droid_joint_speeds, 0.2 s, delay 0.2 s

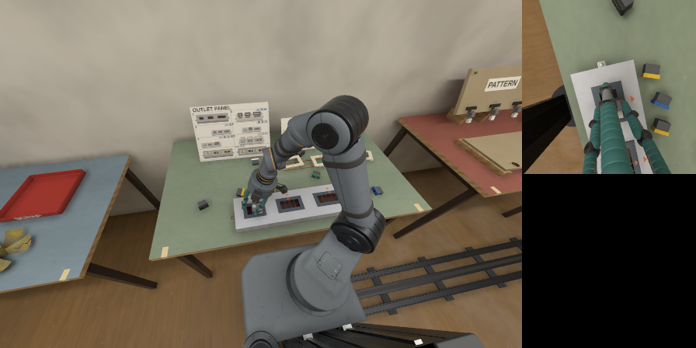R joints 55 -93 25 127 31 25 -122, 380 135 83, 0 28 -96, 87 48 14, 52. Torso joints 752. Base. Camera 15 156 760, 62 -11 -78, -17 -99 0

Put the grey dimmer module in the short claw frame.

[0.05, -0.04, 0.06, -0.01, 0.09, -0.04, -0.08, 0.64, 0.000, 0.000, 0.000, 0.00]
